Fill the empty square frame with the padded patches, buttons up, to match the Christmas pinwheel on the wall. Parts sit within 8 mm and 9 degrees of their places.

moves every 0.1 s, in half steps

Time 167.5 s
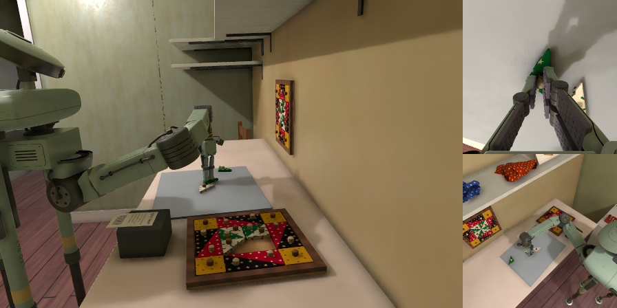C515 R470597544500600500560500420008e460547455

hold
hold
R500474500
R501450498500502500500
R505444484502510499500
R512456465500520500500
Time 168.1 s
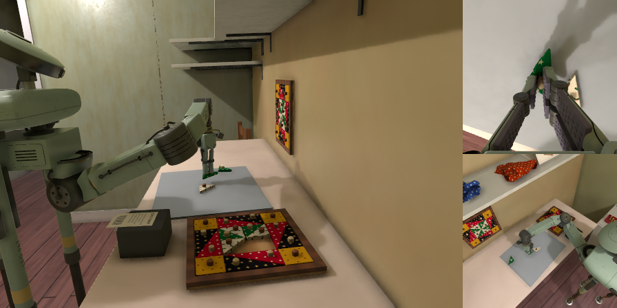C515 R471589542500600500558500418008e459543454

R522472441500528500500
R529482422500532500500
R536492405500532500500
R540498398500532500500
R541500394500534500500
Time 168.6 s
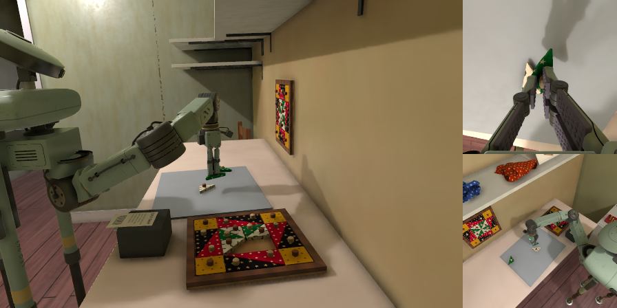C515 R478584524501600500535500406008e452541436

R539500394499534502500
R539500394499534502500e467512433
R539500396498532501500
R541500394499532498500
R539500394500532500500
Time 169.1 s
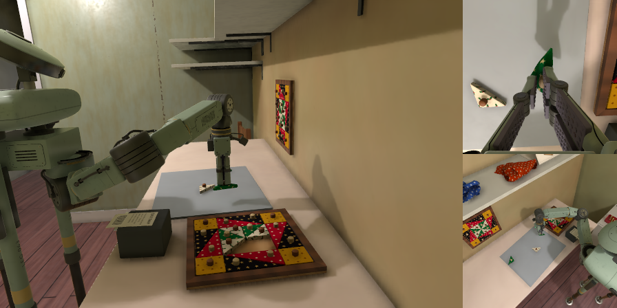C515 R489584495500600500505500400008e442543418

R539500394498534501500
R541500394498534501500
R539500396498532501500
R539500396499532498500
R541500394499534498500
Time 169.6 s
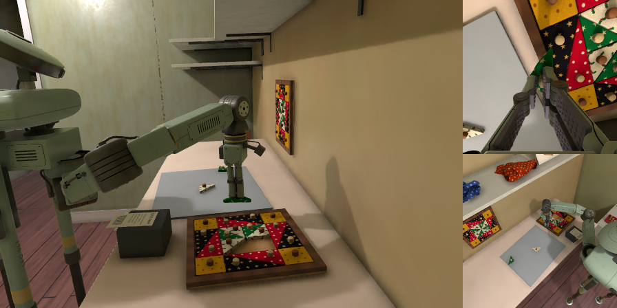C515 R500584464500600501471501404008e433544407

R541502394498534501500
R539502396498532501500
R538502399499532498500
R535506403499534498500
R533510410498534501500
